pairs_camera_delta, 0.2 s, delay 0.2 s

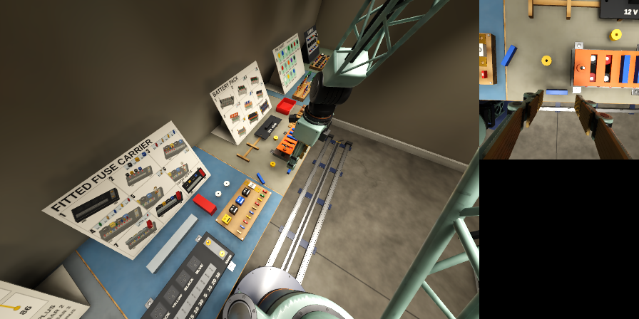R 256 0 725, 0 60 80, 65 -61 45, 72. Base. Camera 1513, 0 -60 -80

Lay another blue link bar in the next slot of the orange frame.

position x=-1 y=+20 z=+16 rotation rx=-0.3 ry=-3.9 rz=-5.2 | base forward=+0 left=+0 turn_left=+0.0
